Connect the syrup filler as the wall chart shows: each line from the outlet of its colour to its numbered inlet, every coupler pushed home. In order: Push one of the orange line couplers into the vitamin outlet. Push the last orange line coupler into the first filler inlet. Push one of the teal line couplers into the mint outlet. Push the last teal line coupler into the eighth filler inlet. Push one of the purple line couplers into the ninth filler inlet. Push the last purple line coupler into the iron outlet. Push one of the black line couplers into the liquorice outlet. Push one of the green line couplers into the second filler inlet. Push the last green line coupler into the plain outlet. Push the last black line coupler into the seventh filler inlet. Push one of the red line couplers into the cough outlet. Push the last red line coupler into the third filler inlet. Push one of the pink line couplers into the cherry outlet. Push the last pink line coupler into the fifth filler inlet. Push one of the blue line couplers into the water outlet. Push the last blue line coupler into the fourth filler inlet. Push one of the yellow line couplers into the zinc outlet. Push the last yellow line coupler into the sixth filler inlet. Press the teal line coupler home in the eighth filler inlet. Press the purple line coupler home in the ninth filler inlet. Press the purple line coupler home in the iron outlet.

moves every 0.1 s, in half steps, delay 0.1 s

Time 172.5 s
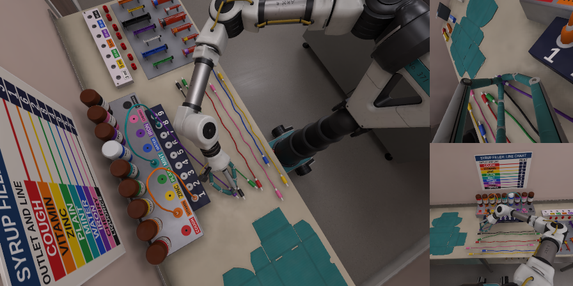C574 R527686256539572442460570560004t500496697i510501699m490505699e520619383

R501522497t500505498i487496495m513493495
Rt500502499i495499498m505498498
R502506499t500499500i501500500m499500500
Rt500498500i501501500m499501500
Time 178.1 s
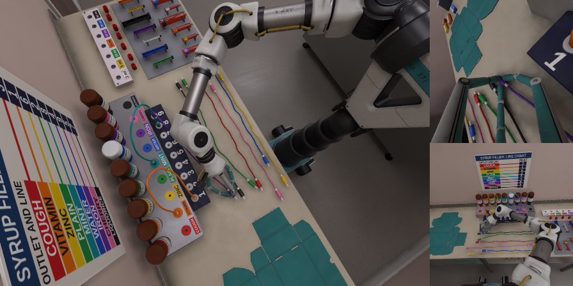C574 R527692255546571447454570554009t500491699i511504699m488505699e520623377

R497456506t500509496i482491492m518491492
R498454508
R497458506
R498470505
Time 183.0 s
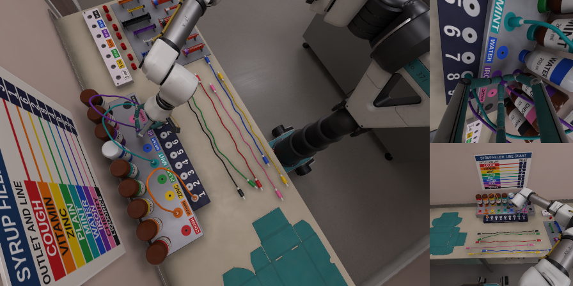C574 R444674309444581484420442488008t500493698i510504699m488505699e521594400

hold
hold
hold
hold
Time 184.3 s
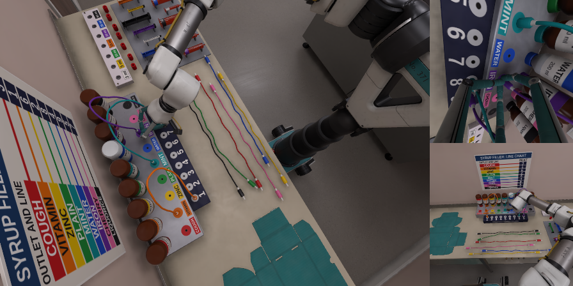C574 R445679309444581484420442488000t500503694i508500698m492500697e520595399

R496490497t500487506i499504502m499505503
R496488497i497503502m502503503
Ri495502501m503502502
Ri493500500m506501500
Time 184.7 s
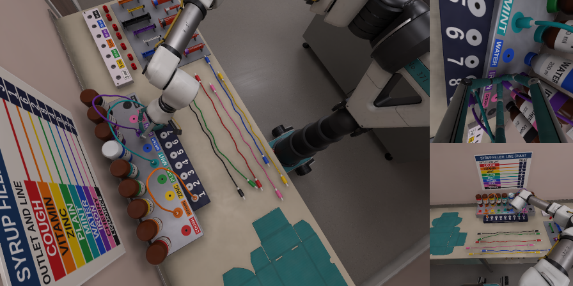C574 R445678309444581484419442488004t500493699i508501700m490500700e520595399

Ri492500500m508501500
Ri496502499m509501499
Rm510501499
Rt500501500i493501498m508502498
Rt500508497i482495493m517496493
Rt500516493i472489487m527491487
R502496499500500500500t500520491i466486483m533487483
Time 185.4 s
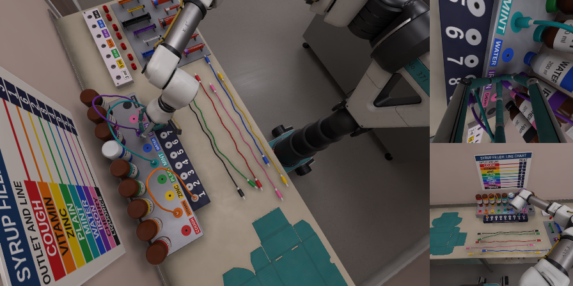C574 R445678309444581484419442488003t500493699i508499701m491499701e520595399

Rt500517493i468487484m532488485
Rt500510496i475491489m524493490
Rt500505499i482495493m517497494
Rt500502500i486497495m513499496
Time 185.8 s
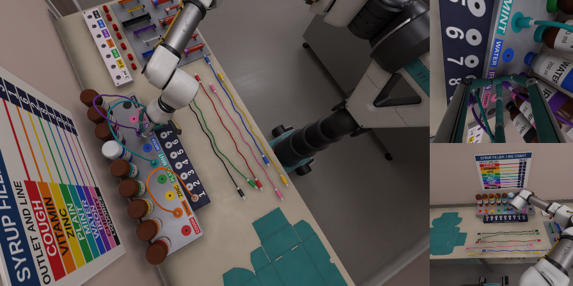C574 R445678309444582485419442488000t500496697i507499700m493498700e520595399

Rt500503499i484496494m515498495
R502496499t500505498m516497494
Rt500502499i488498495m511500496
Rt500494501i499505498m501505498
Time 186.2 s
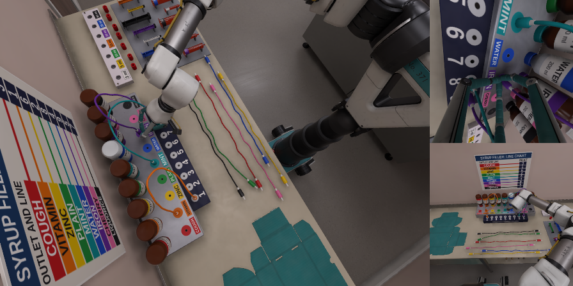C574 R445678309444581485419442488001t500494698i507499700m493498700e520595399

Rt500489502i507509499m493510499
Rt500489502i508510500m493510500
Rt500490502i507509501m494511501
Rt500492502i504505500m497507501
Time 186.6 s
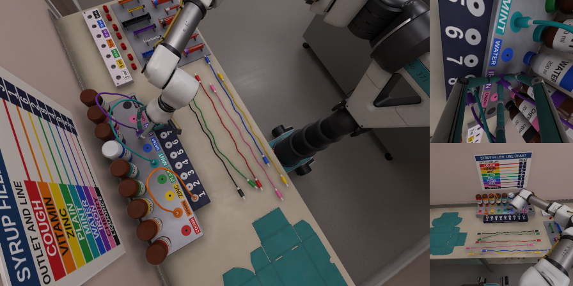C574 R445677309444581484420442488016t500488698i514507700m486507699e520595399

Rt500492502i501501500m499502500
R504500500t500491502m500499500
R502494499503498501500t500491502i499499500
R499488498504494500500t500491502
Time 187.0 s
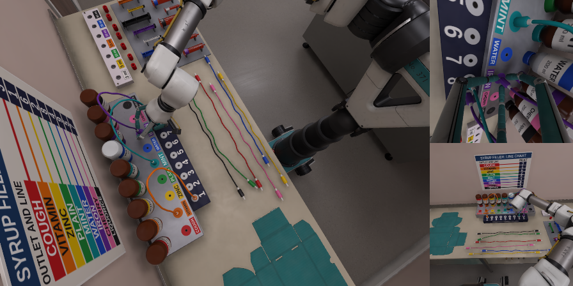C574 R445677309444581484420442488021t500485699i516510700m485510699e520595399

R494478497507490501500t500491502
R489468497508488502500
R487466498508488502500
R489470497505490502500t500504500
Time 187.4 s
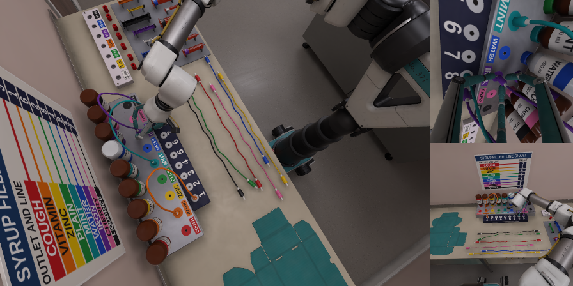C574 R443674309444581484421442482027t500476701i515509700m485509699e520594399

R495480498t500506499
R499488498
Rt500503499
Ri498499500m502499500
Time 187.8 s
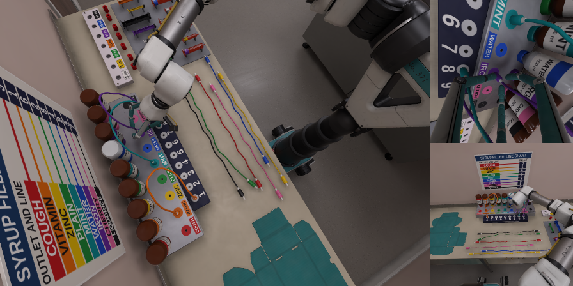C574 R442672309444581484422442478024t500480700i515509700m485509699e520592399

Ri496497500m504497500
Ri496497500
Ri496497500m504497500
Ri495498500m504498500
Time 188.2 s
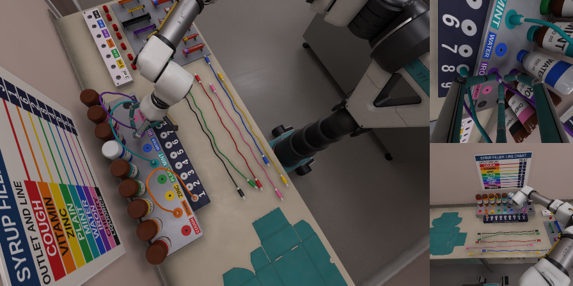C574 R442671309444581484422442478018t500480700i511506700m489507699e520592399

Ri495498500m504498500
Ri495498500m504498500
Ri496497500m504498500
Ri500499500m504497500
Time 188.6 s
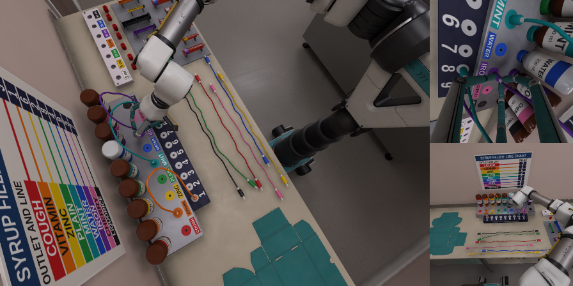C574 R442671309444581484422442478011t500480700i506504700m493504700e520592399

Rt500506498i494496497m505497498
Rt500514495i484490492m515491492
Rt500522492i475485487m524486487
R504498498i476486488m523487488
R504504500
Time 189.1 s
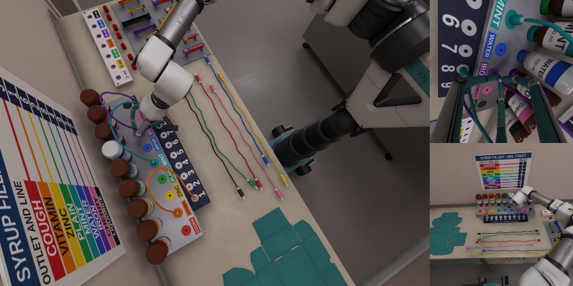C574 R442671309444582484421442478006t500483698i505503699m495503699e520592399

R507510501501500502500t500519494
R507516501
R507524501t500520493i475484486m525485487
R505528502t500521493i473482486m526483486
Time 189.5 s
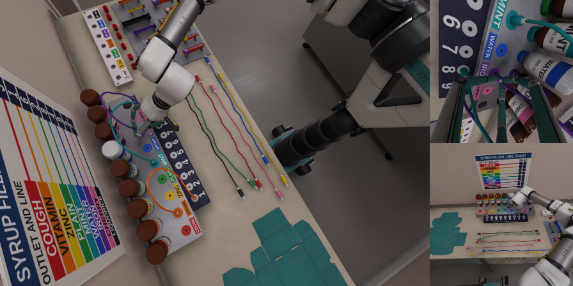C574 R442672309444581484422441478006t500484698i504505699m496505699e520593399

R506530503
R509528504i474481485m525482486
R509520504
R511520503
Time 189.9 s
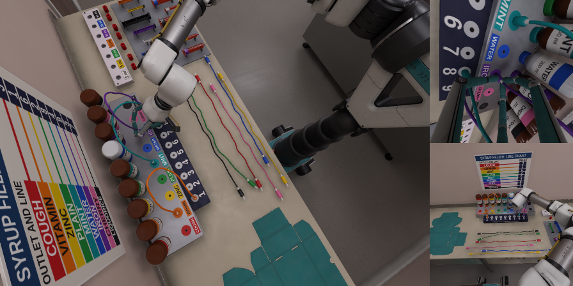C574 R443673309443580484423441478007t500487698i504507699m496507699e520593399

R510518501
R509516500
R504514500
R504508498
R503502501
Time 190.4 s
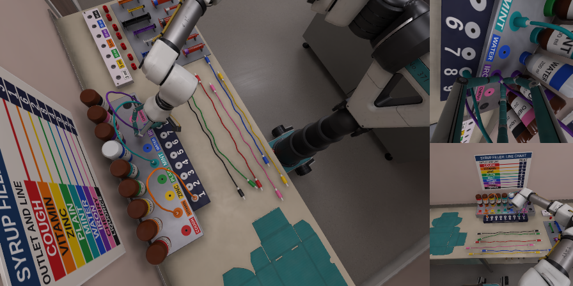C574 R443674309443580484423441478007t500488697i503508699m496508699e520594399

R503500501
R503498501
hold
R504500500
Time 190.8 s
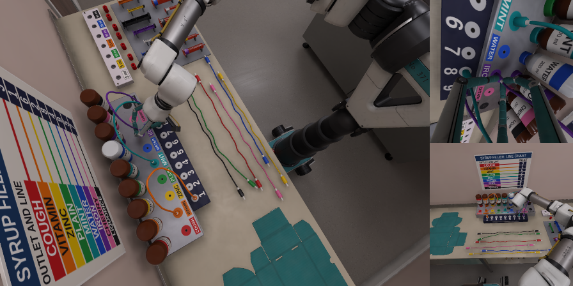C574 R443673309443581484422441478006t500488698i503507699m496507699e520593399

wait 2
R504498500
R504494500i475481486
Rt500512496i483486491m517486491
Rt500501499i501496497m500496497
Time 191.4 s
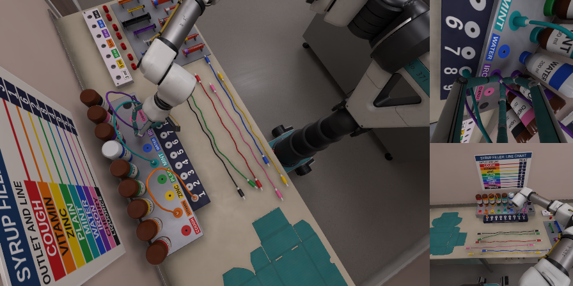C574 R443673309444581484422442478006t500487698i503506699m496506699e520593399

Rt500494501i513503500m488503500
Rt500493501i515504500m487505500
Rt500494502i514505501m487505501
Ri505502501m495502501
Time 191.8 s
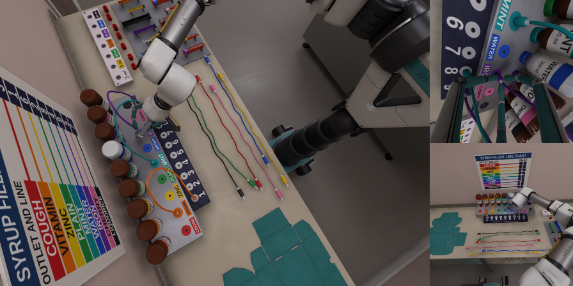C574 R443673309444581484422442478021t500482699i514508699m486508699e520593399

Rt500500501i500501500m500500501
R504496498t500501500i498500500
R510490501m501500500
R520482503
R537466510
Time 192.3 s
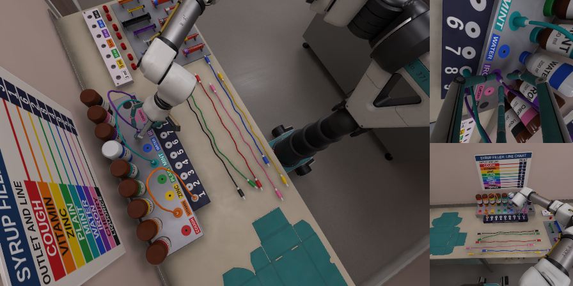C574 R444672309444581484422442478029t500479700i518511699m482510700e521593400

R558450514t500498500i501501500m498501500
R575432521499502498500
R589424527499506498500
R593426538495520496500
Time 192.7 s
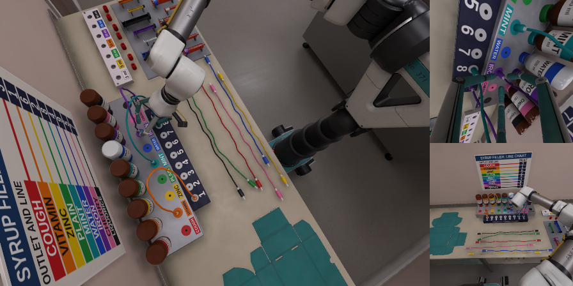C574 R450667311444581484422441478031t500478700i519511699m481511700e523591404

R592438548493538492500
R580458559487560489500e518484529
R564480568484580488500e508490511
R548500576481600490500e500494500
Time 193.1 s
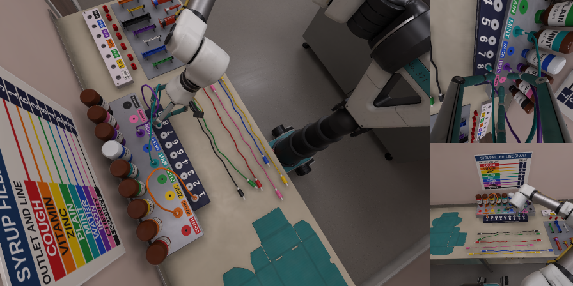C574 R464657318444582490418444493031t500477700i519512699m482510700e526587411

R540512583481616494500
R538516591479630502500m490503500
R539520597480640509500m484504501
R538524604481644519500m476506503
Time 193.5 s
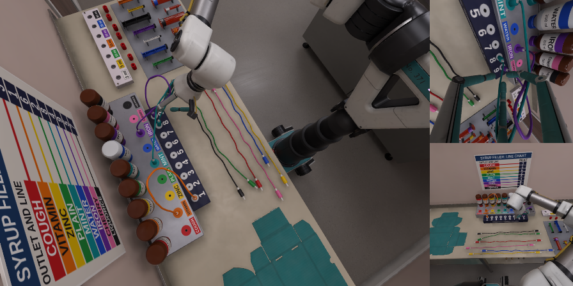C574 R470662331450585514429450550024t500477700i524502699m496507697e524588408

R537528607481646528500i493515501m474507503
R534544602482640539500i490518501m482506501
R522572579487630543500i494509500m502500500
R515584558492616545500i491513500m508498500
